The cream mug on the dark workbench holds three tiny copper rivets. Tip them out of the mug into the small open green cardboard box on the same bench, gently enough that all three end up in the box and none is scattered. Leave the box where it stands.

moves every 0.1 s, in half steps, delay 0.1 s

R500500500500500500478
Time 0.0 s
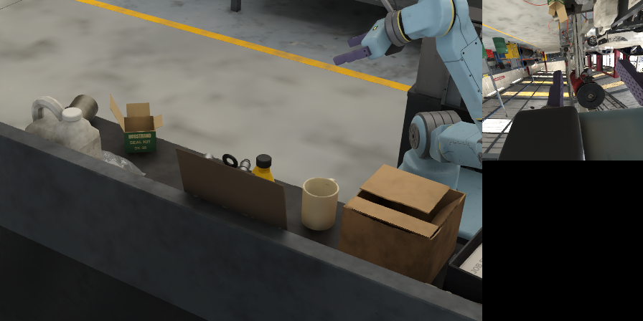C533 R553671621424551541456507410072e635714591

R501506502506494494500
R501516504514484487500
R504524505525474479500
R504530507531468475500
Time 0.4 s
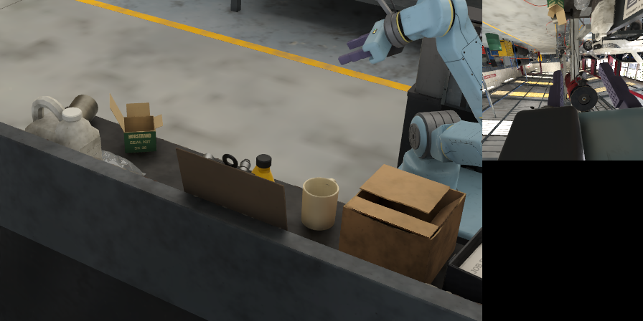C533 R554673621425553539462514408050e637713592

R505532509533462474500
R505536509535460471500
R504538507535460471500
R503538508533458474500
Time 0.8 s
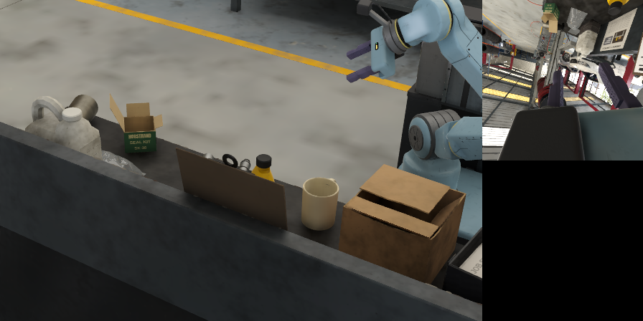C533 R555681623427560532498544410050e648708596

R504538507534456476500
R505538509534456476500
R503538508533456478500
R503540508533456478500
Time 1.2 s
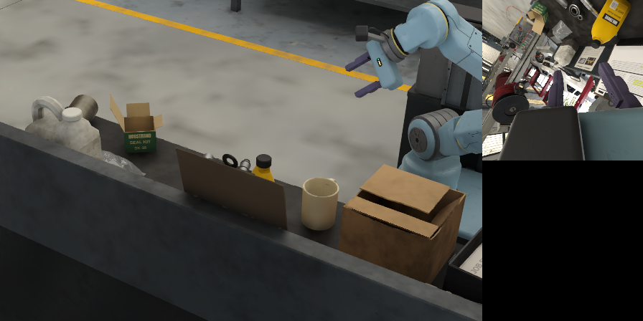C533 R556689625429566524535562430050e659701605

R504540507531454479500
R503540508530454481500
R503540508530454483500
R501540504532452483500
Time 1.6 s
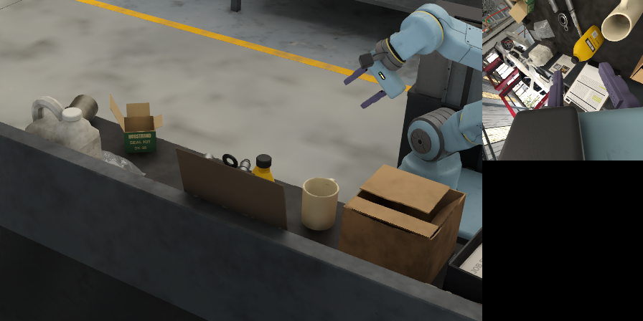C533 R556698627432572516564568464050e666693616

R502540506530450483500
R500542506529450486500
R502542506527450487500
R501540504528450488500
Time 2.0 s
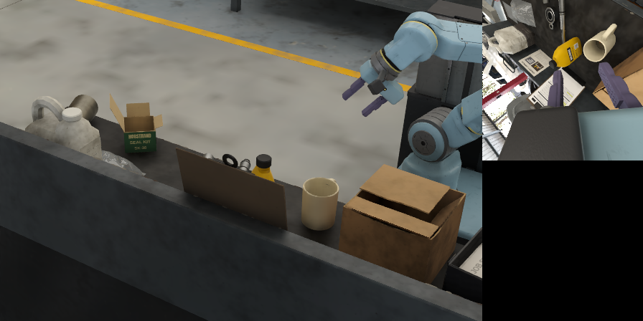C533 R557707628436577508577563507050e669683629

R499540504528448488500
R498540501527448491500
R497540503525448492500
R497540503525448494500
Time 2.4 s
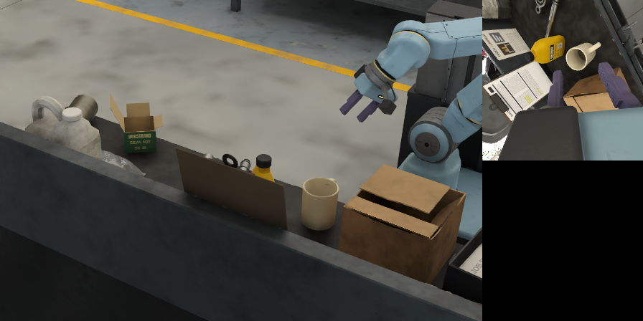C533 R557716628441581499570552549050e667674644

R494540502525448494500
R496540499524446496500
R496538499522446497500
R495538497522444497500
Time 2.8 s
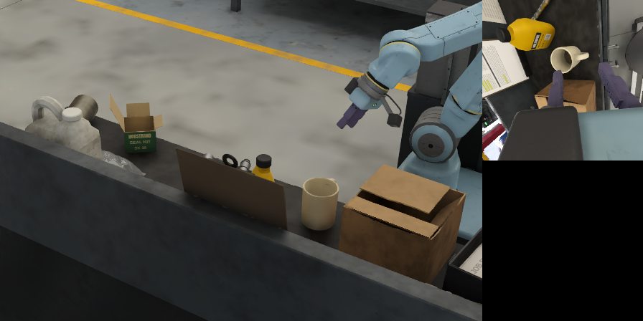C533 R556724629446584492549539578050e659666658

R490538497521444499500
R490538497521444499500
R490536497520444502500
R490538495518444502500
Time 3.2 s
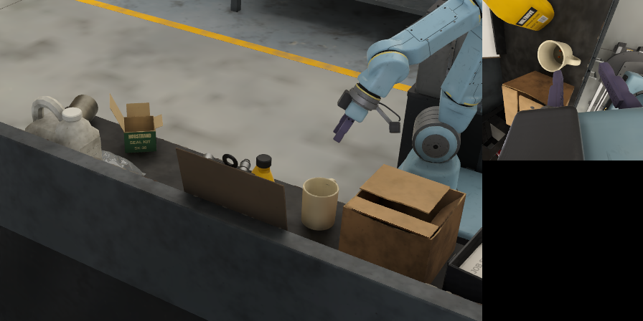C533 R554733628453587483506522597050e648660669

R489536493518444504500
R487536492516444505500
R485532492515446506500
R485528492513450506500
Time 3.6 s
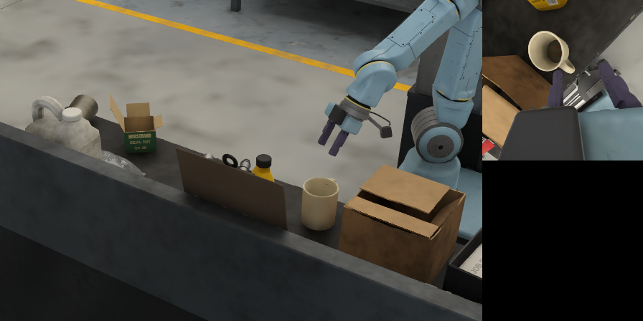C533 R551741626459588475464509593050e635657676

R489524491511456507500
R489520493508464506500
R492512496506476504500
hold
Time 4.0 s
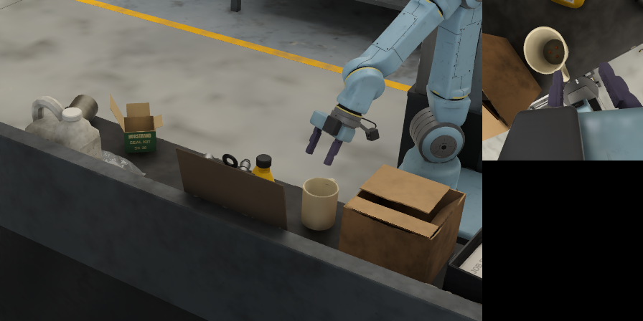C533 R548746625464588470437501578050e625657677

R500500500
R500500500
hold
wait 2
R493510492500500500476
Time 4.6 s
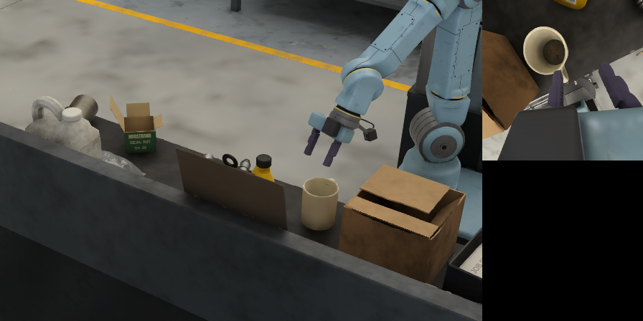C533 R548746625464588470435500576050e624657677

R483520482
R477528476
R477530476
R479532482
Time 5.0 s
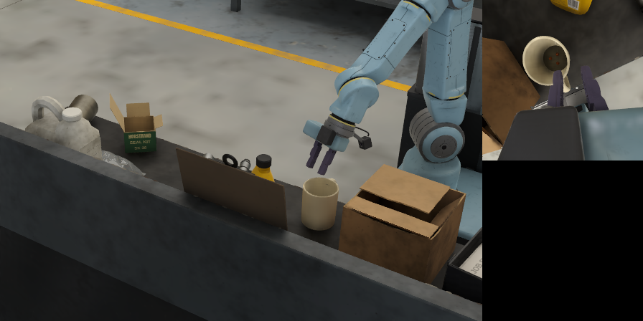C533 R545750621464588470435500576026e617657677

R483530487
R488526489
R489526491
R489524493
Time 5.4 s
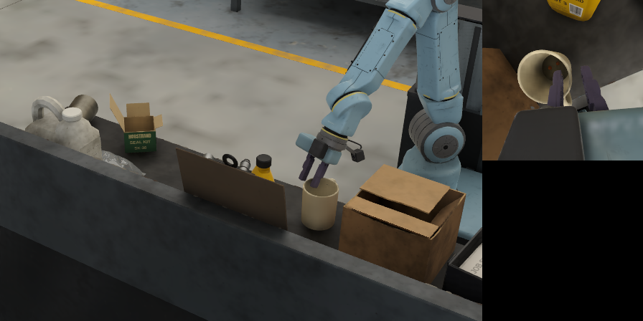C533 R541757618464588470435500576026e607658675

R490522495
R495512497
hold
hold
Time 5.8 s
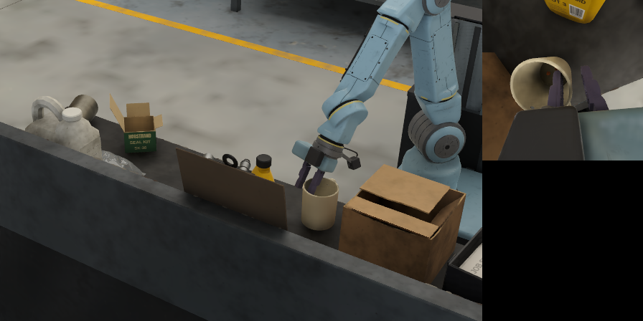C533 R540760617464588469435500576026e602659673

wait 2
R497498503500500500474
R496498506
hold
R498500501
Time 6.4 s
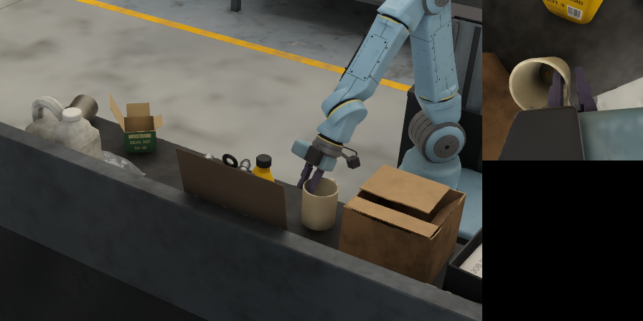C533 R539760618464588469435500576011e602659673

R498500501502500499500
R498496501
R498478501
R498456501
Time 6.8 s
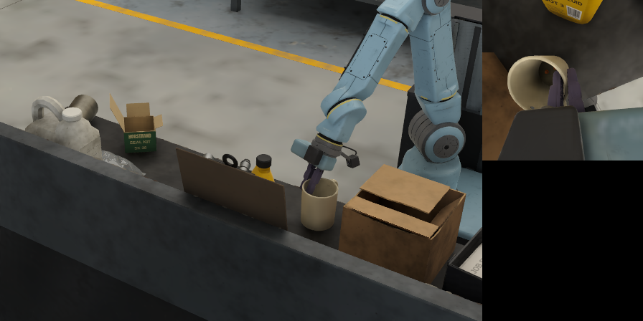C533 R539760618465589470435500576007e602659673

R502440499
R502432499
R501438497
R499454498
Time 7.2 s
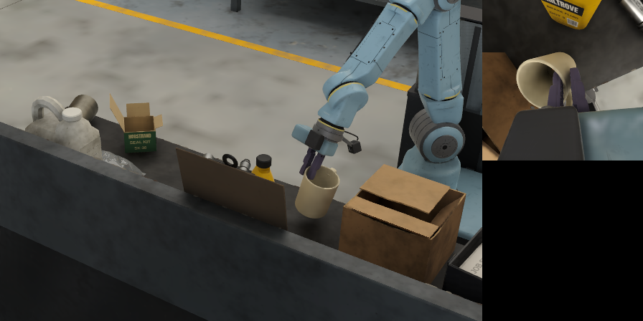C533 R539748618464589470435499576011e610658676

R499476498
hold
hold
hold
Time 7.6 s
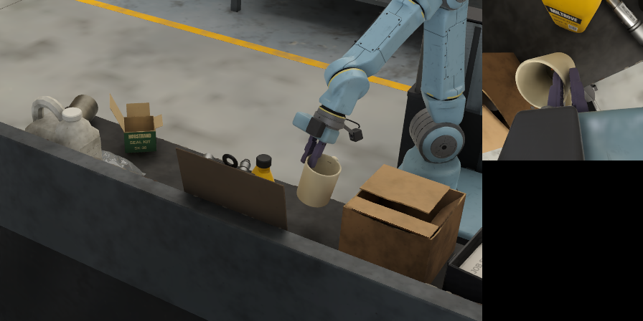C533 R539742618464589470435500576011e614657676

R504510499498500501500
R509522497
R515532495498498501500
R517538494
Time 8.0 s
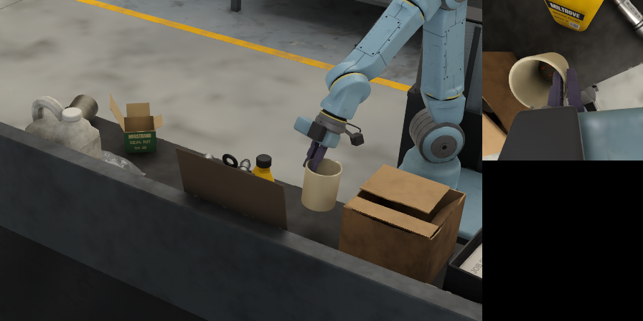C533 R540746617464588469435500576007e613657676

R515538493
R511532494
R506526498
R501522502e477504501
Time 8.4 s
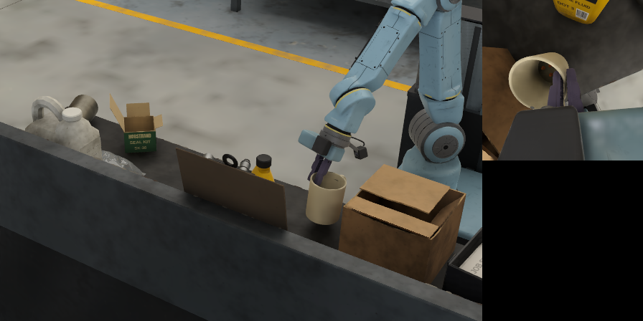C533 R543753616464588469435500576006e609658675

R494516502
R489512506
R487512506
R485510507
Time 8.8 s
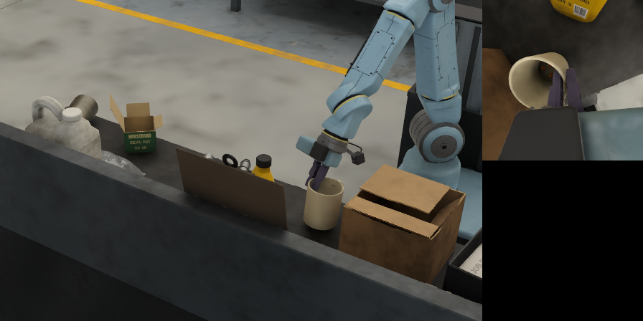C533 R541757617464588469435500576006e605659675

R487510506
R489510504
R491510505
hold
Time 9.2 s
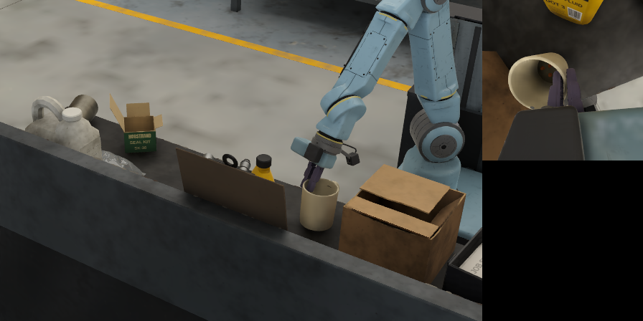C533 R539759618466589469434501575007e601659675

hold
R496506501501502504513
hold
R498504501
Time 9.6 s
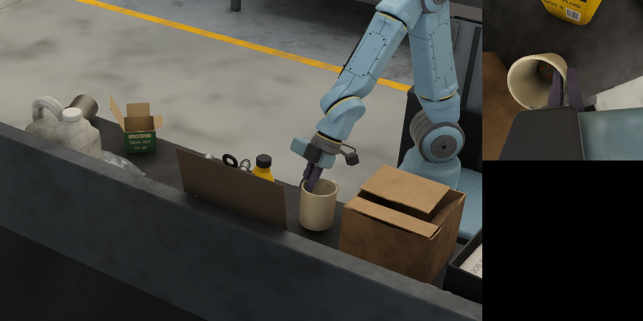C533 R539759618465589470435500576010e601659675

R502500499499500503500
R501504497
R499508496501502502500
hold
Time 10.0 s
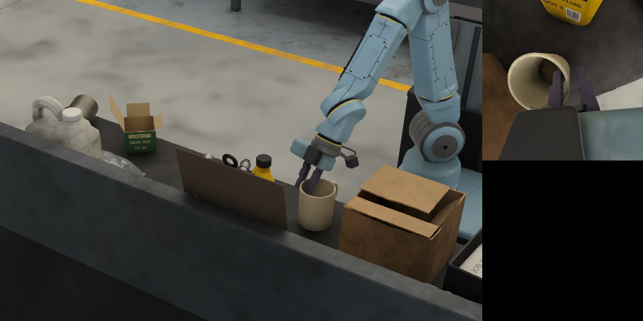C533 R538760618464588469435500576020e601660674

R501502497
hold
hold
R496498499500500500480
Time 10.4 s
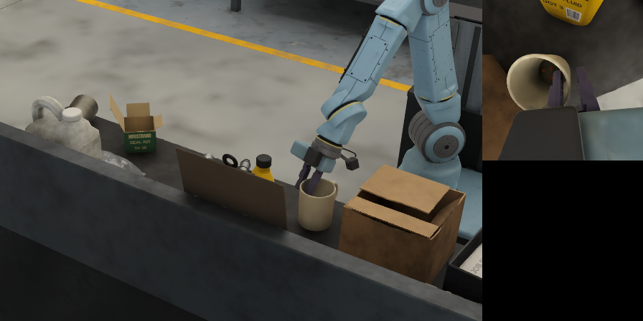C533 R538761617463588470436499577020e601660673

R491496499499500498500
hold
R496498501
hold
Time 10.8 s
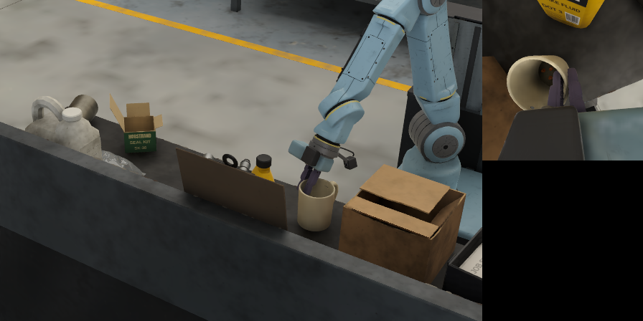C533 R537760617464588470436500577008e600660673

R498496501
R500478500
R502454499
R502438499
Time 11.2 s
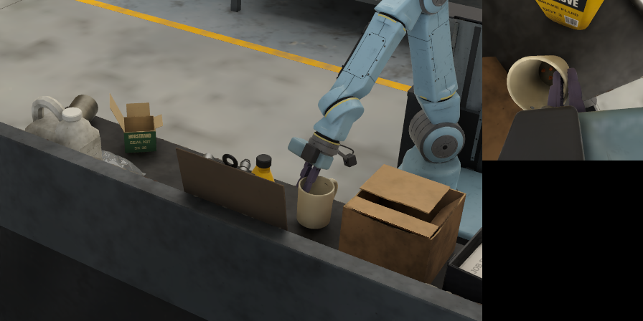C533 R537758617464588470436500577008e601660674

R500432500
R500442500
R500456500
R499478498
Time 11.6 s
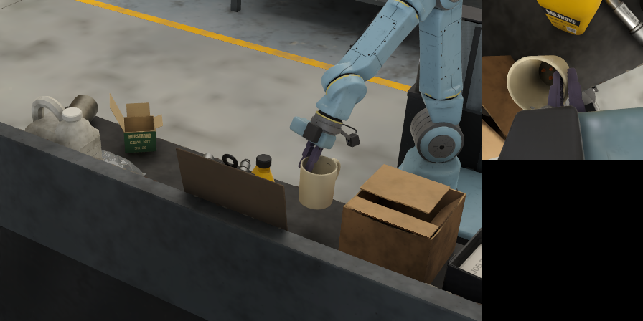C533 R537744617464588470436500577008e610658676

hold
R500498500
R500498500
R497496503
R488482521502498499500
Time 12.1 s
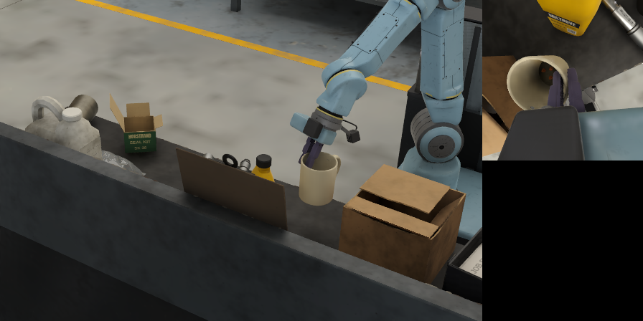C533 R537743617464588470436500577008e612657676

R476468542504494501500
R467454560508490504500
R461448570510488505500
R457442580512488504500
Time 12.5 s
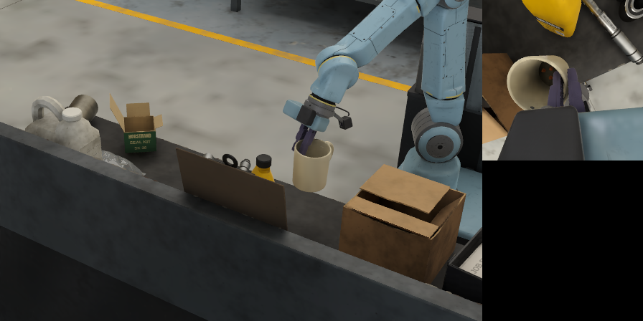C533 R533737625464589472433496574008e615657678

R454442583512488504500
R452442582513486506500
R449446581513486508500
R442452579516486509500
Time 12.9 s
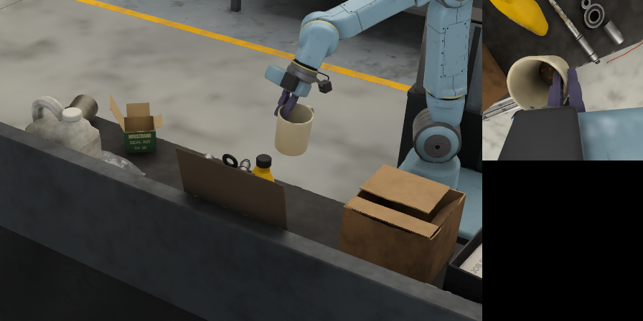C533 R523724643463590476426487566008e616657679

R436456579519486513500
R426464576522484516500
R422474569525482517500
R418484564525484519500
